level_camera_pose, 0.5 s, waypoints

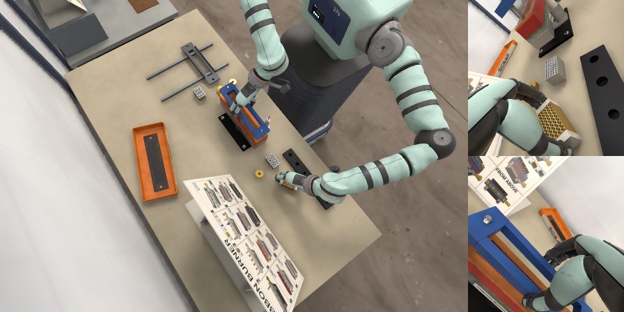R 52 794 428, 0 100 2, -82 1 -58, 47, tips 13 9 105, 18 68 105, 3 69 105. L 217 913 205, 0 100 0, 90 1 -43, 61, tips 13 -2 105, 18 -76 106, 3 -76 105. Base. Camera 940, 2 95 32, 100 -2 0
R513698357500600502418501442047t500500500i500500500m500500500 L554728301500600500590501457061t500500500i500500500m500500500 B500500500

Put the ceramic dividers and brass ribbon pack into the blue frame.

R513698357500600502418501442032t501519497i500487498m500492499 L554728301500600500590501457045t501480499i500505502m500507499
